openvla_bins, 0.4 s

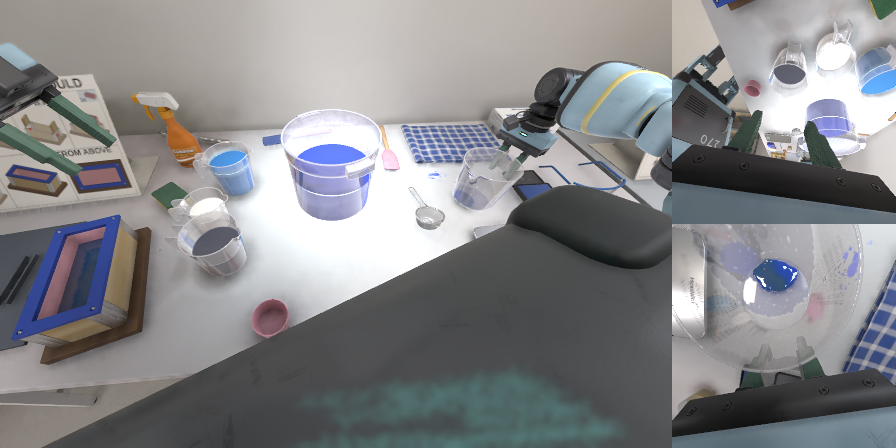R 458 -152 667, -14 68 72, -51 -67 54, 35. L -356 -104 344, 53 57 63, 11 -78 61, 59. Base. Head -26 52. Camera 505, 0 -62 -78

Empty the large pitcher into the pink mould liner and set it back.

128 130 131 128 128 128 126 128 128 128 128 128 128 137 128 128 128 128 128
